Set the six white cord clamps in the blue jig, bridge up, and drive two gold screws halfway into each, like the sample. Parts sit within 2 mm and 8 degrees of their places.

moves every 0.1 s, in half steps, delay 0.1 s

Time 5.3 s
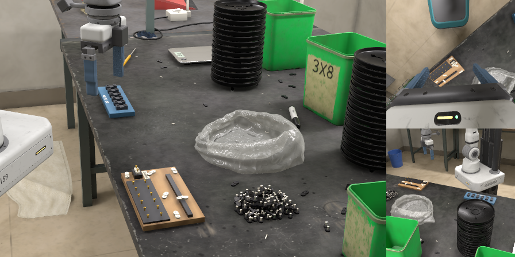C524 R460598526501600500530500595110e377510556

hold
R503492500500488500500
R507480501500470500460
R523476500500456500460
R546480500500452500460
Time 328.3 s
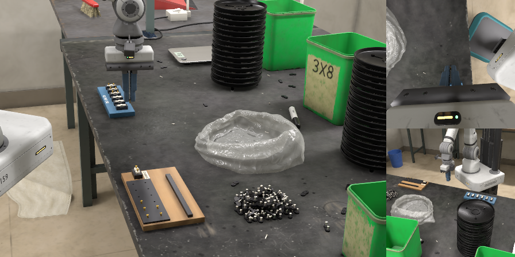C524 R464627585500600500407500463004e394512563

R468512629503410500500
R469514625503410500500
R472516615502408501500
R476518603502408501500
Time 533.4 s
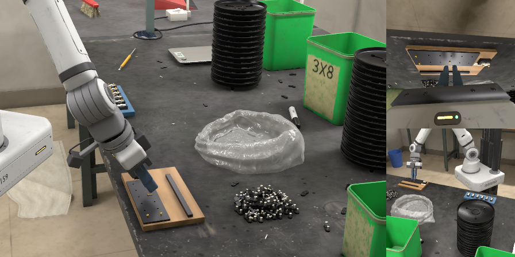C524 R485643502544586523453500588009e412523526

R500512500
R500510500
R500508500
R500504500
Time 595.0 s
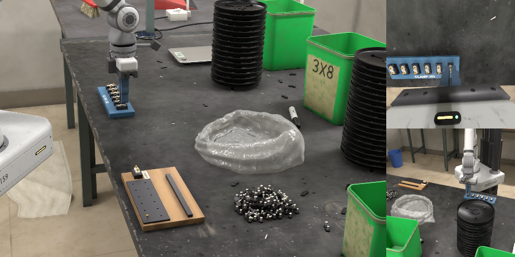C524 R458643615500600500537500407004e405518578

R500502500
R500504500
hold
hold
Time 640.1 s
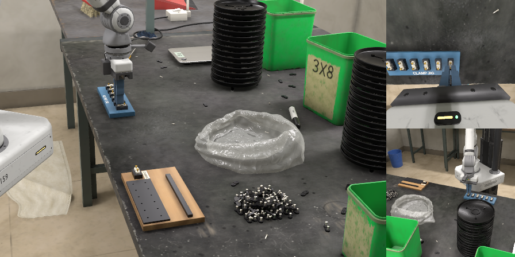C524 R455643614500600500527500404004e403517577

R500504500500614500500
R500504500500616500500
R500504500500616500500
R500504500500614500500
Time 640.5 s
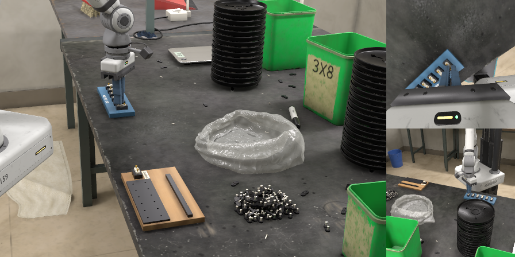C524 R455643614500600500448500415004e403517577

R500504500500614500500
R500504500500616500500
R500504500500616500500
R500504500498616499500
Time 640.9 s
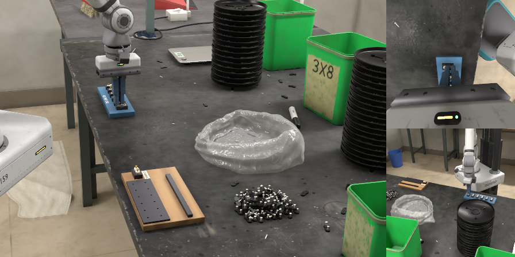C524 R455643614500600500402500481004e403517577

R500504500498616499500
R500504500500616500500
R500504500500614500500
R500504500500614500500
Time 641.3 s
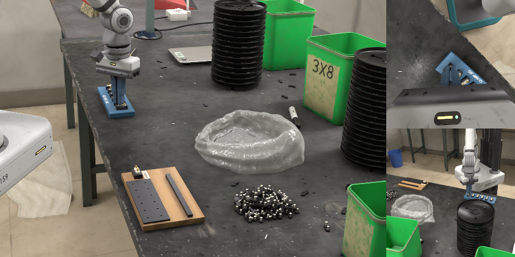C524 R455643614501600500420500560004e403517577

R500504500500616500500
R500504500500616500500
R500504500500616500500
R500504500500616500500
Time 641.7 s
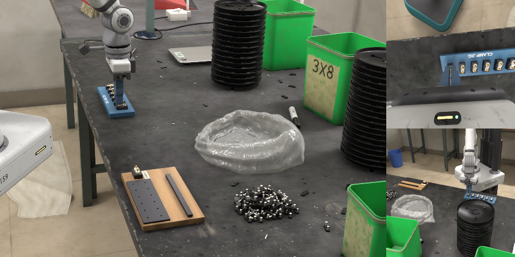C524 R455643614500600500491500600004e403517578

R500504500500616500500
R500504500500616500500
R500504500500616500500
R500504500500614500500
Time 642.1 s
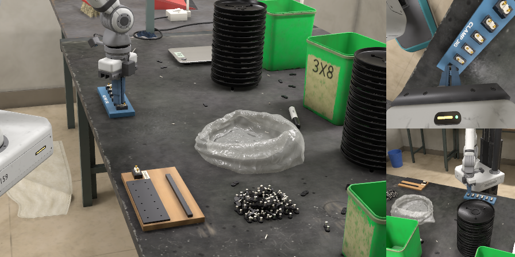C524 R455643614500600500568500574004e403517578

R500504500500614500500
R500504500500616500500
R500504500500616500500
R500504500500616500500
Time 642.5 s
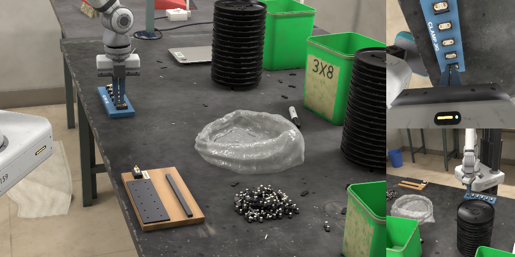C524 R455643614500600500600500500004e403517577

R500504500500616500500
R500504500499608502500
R500504500499568502500
R500504500500528500500
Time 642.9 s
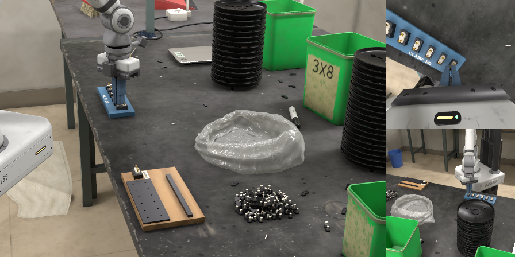C524 R455643614500600500576500435004e403517578

hold
hold
R500500500
R500496500
hold
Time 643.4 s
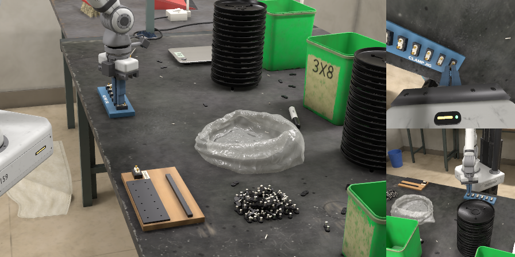C524 R455643614500600500574500433004e403517577

R500498500500500500510
R500500500500500500506
hold
hold
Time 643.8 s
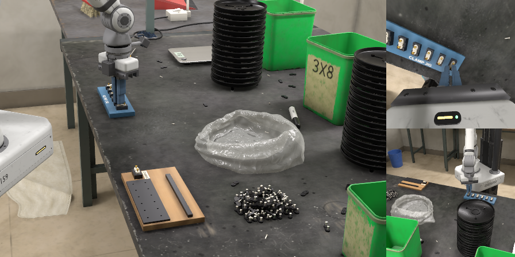C524 R455643614500600500574500433010e403517577

R500500500500492500500
R500500500500450500500
R500498500500406500500
R500498500500384500500
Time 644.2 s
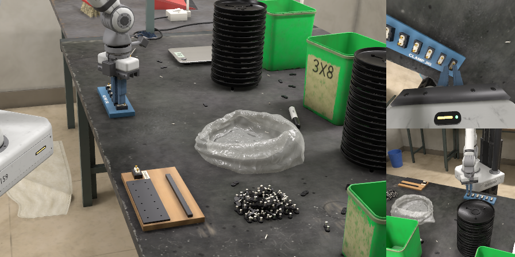C524 R455643614500600500588500453010e403517577

R500500500500380500500
R500500500500380500500
R498500499500380500500
R498500499502380501500
